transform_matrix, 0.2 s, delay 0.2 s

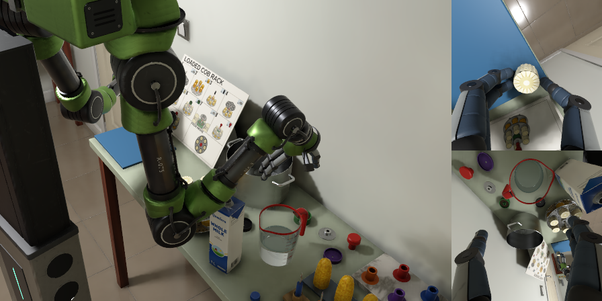R 445 -320 1167, 18 29 -94, -86 50 -1, 126, tips 0 -75 145, 12 74 147, -12 74 147. L 574 508 908, -1 0 -100, 74 67 0, 43, tips 0 30 146, 12 -30 146, -12 -30 147. Base. Camera -398 -859 1902, 61 55 -57, 69 -72 3
right matrix: -0.469 -0.864 0.183 0.445 -0.812 0.504 0.294 -0.320 -0.346 -0.011 -0.938 1.167; gripper: 0.126; thumb: 0.000 -0.075 0.145; index: 0.012 0.074 0.147; middle: -0.012 0.074 0.147
left matrix: -0.668 0.744 -0.005 0.574 0.744 0.668 0.001 0.508 0.004 -0.003 -1.000 0.908; gripper: 0.043; thumb: 0.000 0.030 0.146; index: 0.012 -0.030 0.146; middle: -0.012 -0.030 0.147
base: 0.000 0.000 0.000

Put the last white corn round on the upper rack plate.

right matrix: -0.470 -0.864 0.183 0.445 -0.812 0.504 0.295 -0.320 -0.347 -0.010 -0.938 1.167; thumb: 0.000 -0.076 0.146
left matrix: -0.668 0.744 -0.004 0.574 0.744 0.668 0.002 0.507 0.004 -0.002 -1.000 0.904; gripper: 0.022; thumb: 0.000 0.020 0.144; index: 0.012 -0.023 0.146; middle: -0.012 -0.023 0.146
